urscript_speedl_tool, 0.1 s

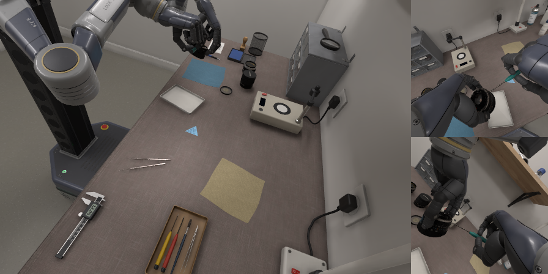R 27 342 636, 45 88 -18, 89 -45 0, 0, tips 18 35 107, 19 54 109, 7 45 64, -10 43 57, -22 42 52. L 38 376 736, -33 91 -27, -92 -25 30, 55, tips 15 -13 124, 24 -83 125, 6 -84 125, -10 -43 55, -22 -42 51. Camera 596, 12 75 65, 99 -16 0

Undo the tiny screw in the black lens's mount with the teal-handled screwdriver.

speedl(in_tool([0.001, 0.006, -0.004, -0.71, -0.02, -0.13]), a=5) # right
rq_move(255) # right
set_thumb([0.000, 0.000, 0.000]) # right
set_index([0.000, 0.000, 0.000]) # right
set_middle([0.000, 0.000, 0.000]) # right
set_ring([0.000, 0.000, 0.000]) # right
set_little([0.000, 0.000, 0.000]) # right
speedl(in_tool([0.000, 0.000, 0.000, 0.00, 0.00, 0.00]), a=5) # left
rq_move(150) # left
set_thumb([0.000, 0.000, 0.000]) # left
set_index([0.000, 0.000, 0.000]) # left
set_middle([0.000, 0.000, 0.000]) # left
set_ring([0.000, 0.000, 0.000]) # left
set_little([0.000, 0.000, 0.000]) # left
